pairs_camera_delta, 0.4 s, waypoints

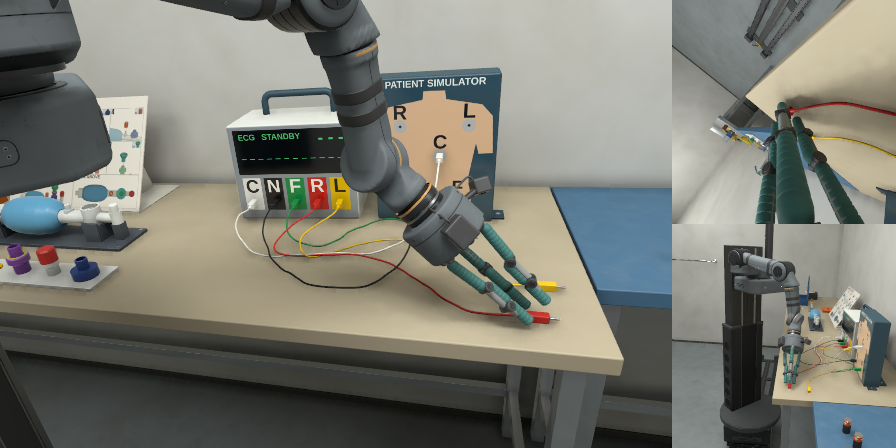R 273 114 650, 74 66 9, -61 62 50, 26. Base. Camera 432, -8 -90 -43

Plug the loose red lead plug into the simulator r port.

position x=+2 y=+6 z=+3 rotation rx=+0.3 ry=+0.1 rz=-0.2 grip=-26 | base forward=+0 left=+0 turn_left=+0.0
